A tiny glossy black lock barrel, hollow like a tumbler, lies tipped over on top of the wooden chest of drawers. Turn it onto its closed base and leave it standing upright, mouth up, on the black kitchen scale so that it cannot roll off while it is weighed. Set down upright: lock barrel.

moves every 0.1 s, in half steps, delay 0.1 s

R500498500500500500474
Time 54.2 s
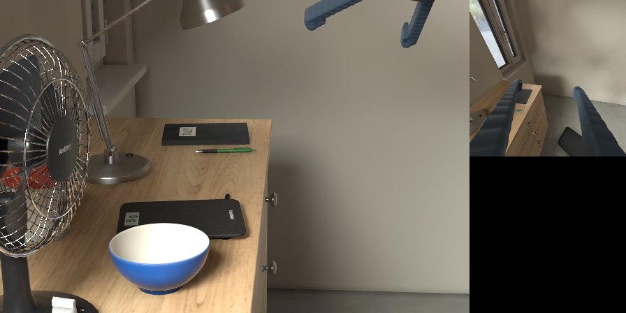C518 R565567666476548584597520516190e628415564

R485506486494506509500
R462518465484514521460
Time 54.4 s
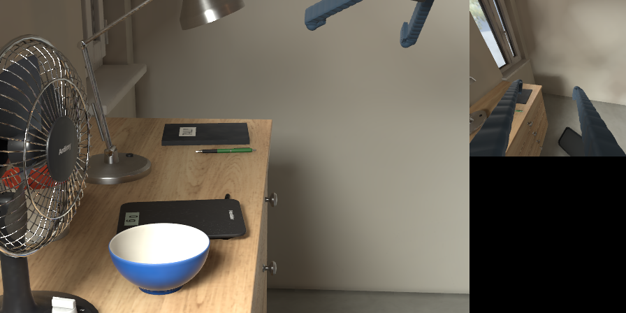C518 R564567665476549584596523514167e627415563

R438530444475524533470
R425538433467534541462
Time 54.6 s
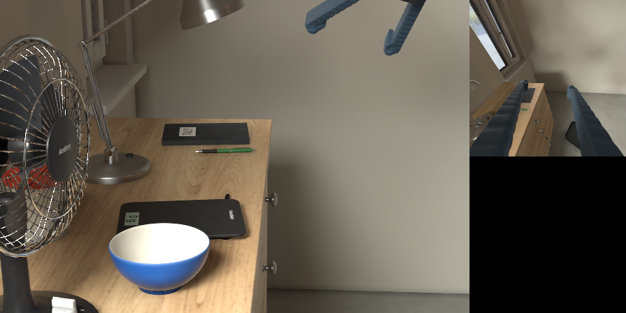C518 R557571660477553582593535503137e624416561

R420542427463540548500
R419544429460544551464
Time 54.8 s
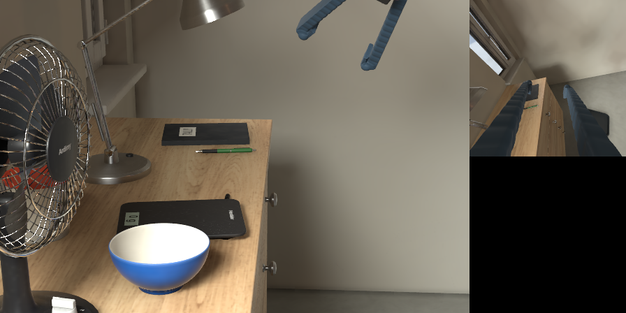C518 R548576652480559578584551483111e620417558

R421546432460548551500
R421546432457554553464
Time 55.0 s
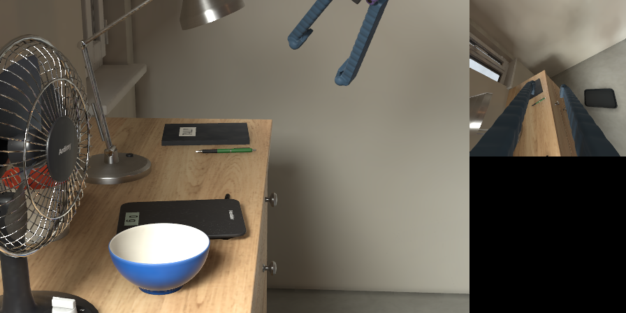C518 R540581644482566573568562460085e616420556

R423546432458558551500
R428546436458560549463
